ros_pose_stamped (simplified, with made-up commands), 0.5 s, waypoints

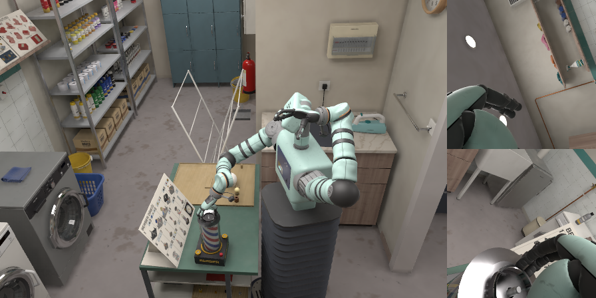R 439 36 1133, -1 -2 -100, 97 26 -1, 55, tips 13 4 105, 18 71 105, 3 72 105. L 155 258 1711, 81 54 -21, -58 69 -44, 81, tips 13 10 103, 18 -89 104, 3 -90 105. Base. Camera 511 1226 2340, -11 -81 -57, -98 18 -6
right_pose: {position: {x: 0.4389, y: 0.0364, z: 1.1326}, orientation: {x: 0.609, y: 0.793, z: -0.010, w: 0.003}}
right_gripper: {position: 0.0550}
right_thumb: {thumb_x: 0.0129, thumb_y: 0.0039, thumb_z: 0.1047}
right_index: {index_x: 0.0176, index_y: 0.0714, index_z: 0.1053}
right_middle: {middle_x: 0.0030, middle_y: 0.0716, middle_z: 0.1051}
left_pose: {position: {x: 0.1551, y: 0.2581, z: 1.7108}, orientation: {x: -0.394, y: 0.671, z: 0.038, w: 0.627}}
left_gripper: {position: 0.0806}
left_thumb: {thumb_x: 0.0128, thumb_y: 0.0104, thumb_z: 0.1033}
left_index: {index_x: 0.0178, index_y: -0.0891, index_z: 0.1042}
left_middle: {middle_x: 0.0034, middle_y: -0.0896, middle_z: 0.1052}
base: {forward: 0.0000, left: 0.0000, turn_left: 0.000}

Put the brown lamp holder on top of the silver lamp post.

right_pose: {position: {x: 0.4390, y: 0.0365, z: 1.1321}, orientation: {x: 0.609, y: 0.793, z: -0.010, w: 0.003}}
right_gripper: {position: 0.0666}
right_thumb: {thumb_x: 0.0130, thumb_y: -0.0004, thumb_z: 0.1047}
right_index: {index_x: 0.0176, index_y: 0.0787, index_z: 0.1053}
right_middle: {middle_x: 0.0036, middle_y: 0.0795, middle_z: 0.1052}
left_pose: {position: {x: 0.1555, y: 0.2582, z: 1.7107}, orientation: {x: -0.394, y: 0.671, z: 0.038, w: 0.627}}
left_thumb: {thumb_x: 0.0127, thumb_y: 0.0103, thumb_z: 0.1033}
left_index: {index_x: 0.0178, index_y: -0.0890, index_z: 0.1043}
base: {forward: 0.0000, left: -0.0001, turn_left: 0.000}
